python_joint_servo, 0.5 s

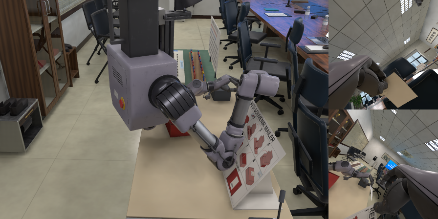R joints 32 1 138 59 -102 -9, 468 -80 1130, 28 50 -82, 41 71 57, 50, tips 15 14 125, 23 79 125, 5 80 126, -14 79 122, -35 80 109. L joints 9 5 114 54 -30 -40, 620 175 993, 82 -37 -44, -40 18 -90, 0, tips 15 -42 123, 21 -52 125, 5 -52 125, -11 -46 120, -28 -49 110. Torso joints 396. Base. Camera -366 -1012 1664, 37 80 -47, 91 -41 1
right.servo_j([0.558, 0.012, 2.402, 1.023, -1.786, -0.154])
right.gripper.move(0.050)
right.move_thumb(0.015, 0.014, 0.125)
right.move_index(0.023, 0.079, 0.125)
right.move_middle(0.005, 0.080, 0.126)
right.move_ring(-0.014, 0.079, 0.122)
right.move_little(-0.035, 0.080, 0.109)
left.servo_j([0.159, 0.079, 1.983, 0.947, -0.522, -0.706])
left.gripper.move(0.000)
left.move_thumb(0.015, -0.042, 0.123)
left.move_index(0.021, -0.052, 0.125)
left.move_middle(0.005, -0.052, 0.125)
left.move_ring(-0.011, -0.046, 0.120)
left.move_little(-0.028, -0.049, 0.110)
torso.move(0.396)
base.move(0.000, 0.000, 0.000)

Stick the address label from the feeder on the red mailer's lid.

right.servo_j([0.551, 0.014, 2.411, 1.025, -1.786, -0.149])
left.servo_j([0.152, 0.082, 1.990, 0.954, -0.525, -0.707])
left.move_thumb(0.018, -0.064, 0.114)
left.move_index(0.020, -0.036, 0.117)
left.move_middle(0.005, -0.041, 0.119)
base.move(-0.007, -0.002, 0.011)
